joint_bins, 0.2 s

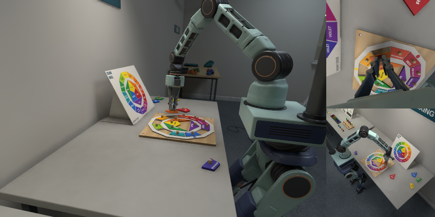R joints 39 47 -7 91 14 48 6, 432 -340 80, 1 13 -99, -86 -50 -7, 11. Torso joints 376. Base. Camera 260 827 427, 18 -94 -29, -98 -20 4

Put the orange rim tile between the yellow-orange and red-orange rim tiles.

129 129 128 126 128 129 127 0 128 128 128 128
